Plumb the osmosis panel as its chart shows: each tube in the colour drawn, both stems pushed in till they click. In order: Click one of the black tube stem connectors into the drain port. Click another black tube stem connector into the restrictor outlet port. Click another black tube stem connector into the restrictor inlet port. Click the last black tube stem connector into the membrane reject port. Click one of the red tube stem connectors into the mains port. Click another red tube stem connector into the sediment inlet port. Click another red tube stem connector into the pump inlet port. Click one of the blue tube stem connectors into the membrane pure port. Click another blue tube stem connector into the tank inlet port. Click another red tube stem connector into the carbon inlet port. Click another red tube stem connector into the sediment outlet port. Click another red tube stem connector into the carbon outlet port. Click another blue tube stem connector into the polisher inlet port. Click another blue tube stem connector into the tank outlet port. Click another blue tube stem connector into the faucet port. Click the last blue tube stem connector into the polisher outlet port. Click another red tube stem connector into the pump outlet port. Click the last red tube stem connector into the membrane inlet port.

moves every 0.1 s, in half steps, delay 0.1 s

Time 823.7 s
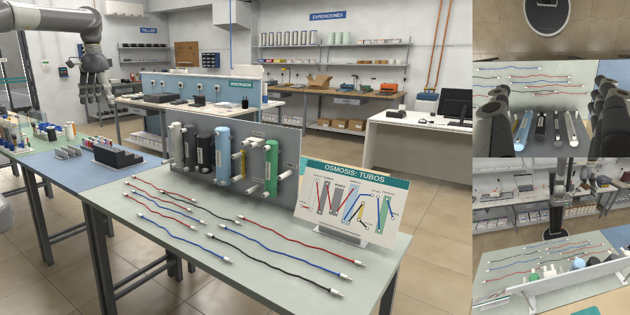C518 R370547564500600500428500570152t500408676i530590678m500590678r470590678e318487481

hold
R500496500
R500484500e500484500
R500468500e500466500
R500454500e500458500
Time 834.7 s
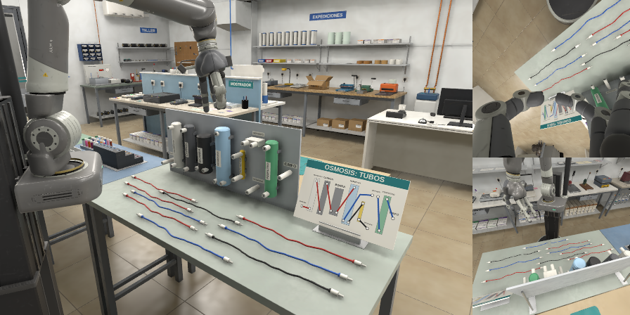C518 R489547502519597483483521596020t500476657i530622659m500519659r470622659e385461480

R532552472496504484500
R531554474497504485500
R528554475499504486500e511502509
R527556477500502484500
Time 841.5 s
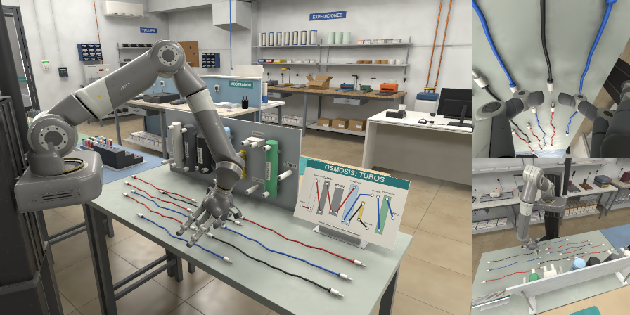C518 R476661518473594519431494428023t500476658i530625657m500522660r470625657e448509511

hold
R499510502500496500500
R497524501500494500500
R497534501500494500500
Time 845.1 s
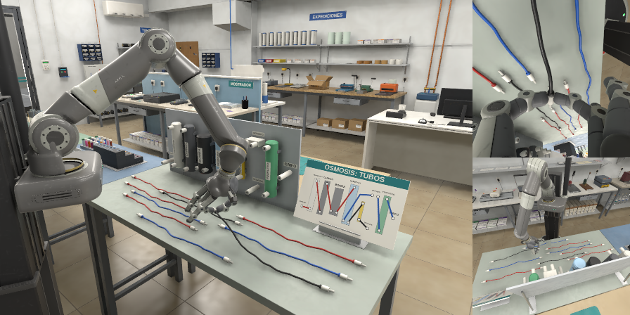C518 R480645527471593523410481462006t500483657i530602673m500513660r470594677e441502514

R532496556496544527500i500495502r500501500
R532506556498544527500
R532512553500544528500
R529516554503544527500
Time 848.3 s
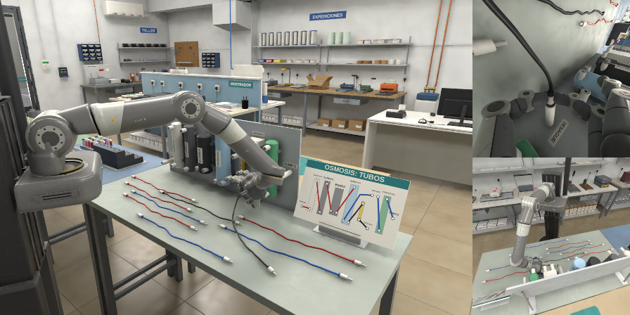C518 R508653578464561570452423542007t500483657i530594676m500513660r470595676e462546509

Rt500521486m500466473
hold
R504498505
R507498508
R511498513
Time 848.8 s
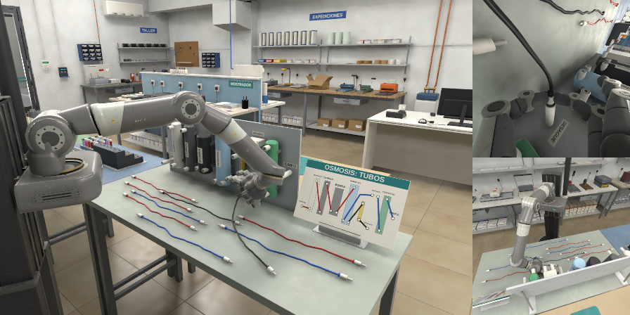C518 R508653578464561570452423542006t500483657i530594676m500513660r470595676e462546509

R513498517
R516498521
R516498521
R513498517
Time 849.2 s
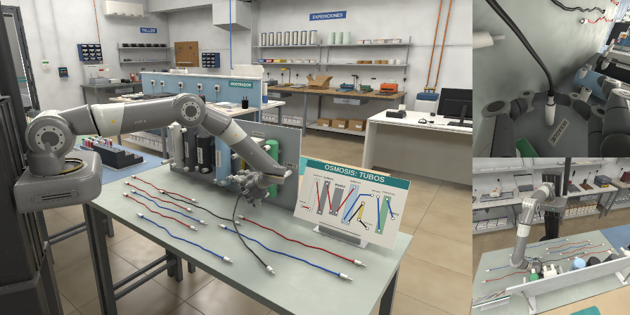C518 R509653580464561570452423542006t500484657i530594676m500513660r470595676e462548510

hold
hold
R512498512
R508498507
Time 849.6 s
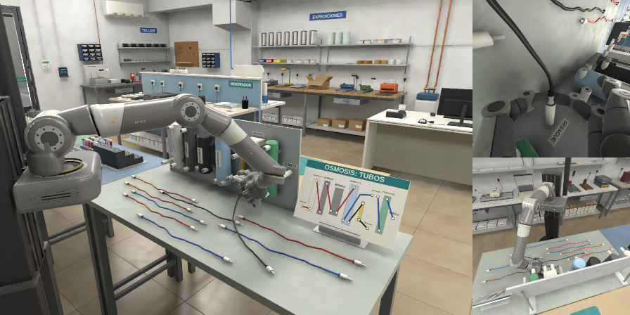C518 R509653580464561570452423542006t500484657i530594676m500513660r470595676e462548510

R505498503
R503498502
R501500498
R499500497
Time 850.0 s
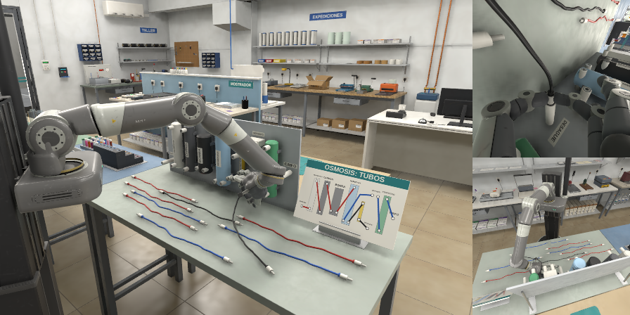C518 R509653580464561571452423542006t500484657i530594676m500513660r470595676e462547510

R500500496
Rt500518489i500499501m500470478r500498501
Rt500515491i500496502m500474482r500495502
Ri500497501r500497501
Rt500512493i500499500m500479487r500499500
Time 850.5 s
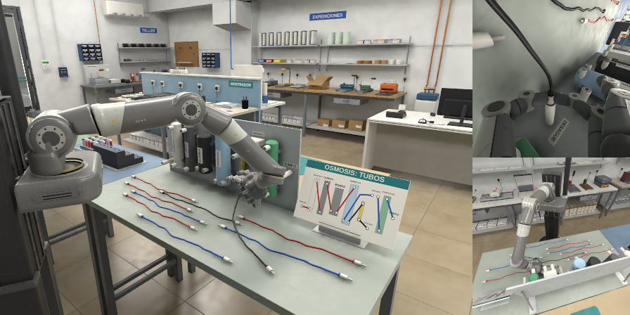C518 R509653580464561571452423542006t500483657i530592677m500513660r470592677e462547510

Rt500504498i500502499m500492496r500502499
R501500498t500499500m500501500
Rt500498500m500502500
R499500497t500496500m500502500r500501500
R496496479498502499500t500495500i500501500m500503500
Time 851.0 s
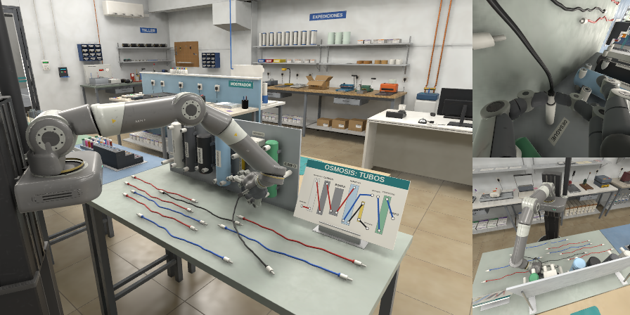C518 R509653579464561571452423542011t500482657i530593677m500516661r470593677e462547510

R495490458498508496500t500494500i500515493m500507499r500514493
R501488431495522493500t500496500i500520489m500507498r500517491
R508490414492534491500i500523486m500504499r500517490
R514494409487542490500m500501500r500516489
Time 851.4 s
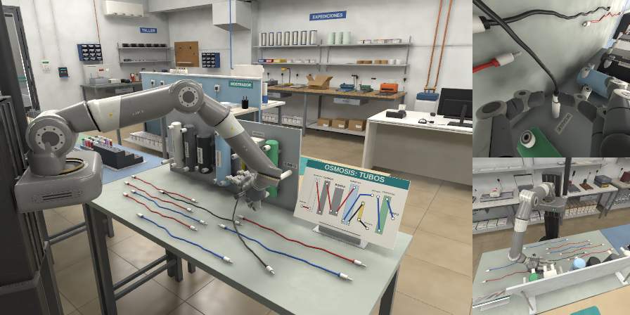C518 R510652568476565572454427550023t500477657i530608669m500522660r470607670e461537507

R518498413484546488500i500511491m500499500r500513490
R520498419484548488500i500506495r500510492
R518500425483548490500r500507495
R519500428481548493500i500505496
